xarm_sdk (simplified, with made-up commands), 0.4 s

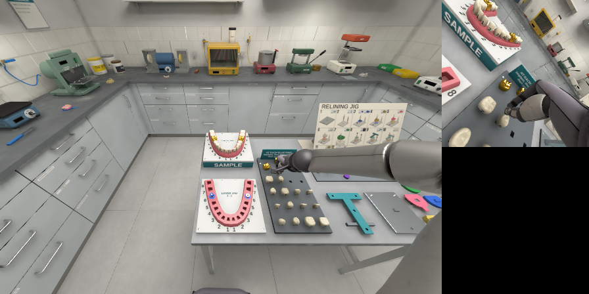R 535 -238 63, 0 0 -100, 100 -1 0, 0, tips 13 32 105, 14 43 105, 6 37 59, -8 34 53. Base. Camera 134 0 567, 74 1 -67, 2 -100 0
arm.set_servo_cartesian([535.1, -237.6, 63.1, -179.9, -0.1, 89.2])
arm.set_gripper_position(0)
arm.move_thumb(12.6, 32.4, 105.0)
arm.move_index(14.0, 42.9, 105.4)
arm.move_middle(5.5, 36.6, 58.8)
arm.move_ring(-8.4, 33.8, 52.6)
base.move(0.0, 0.0, 0.0)

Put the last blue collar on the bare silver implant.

arm.set_servo_cartesian([565.4, -299.0, 66.5, -179.8, 0.1, 73.5])
arm.set_gripper_position(288)
arm.move_thumb(12.6, 12.9, 104.5)
arm.move_index(13.0, 66.5, 105.3)
arm.move_middle(5.5, 36.7, 61.8)
arm.move_ring(-8.4, 33.8, 54.7)
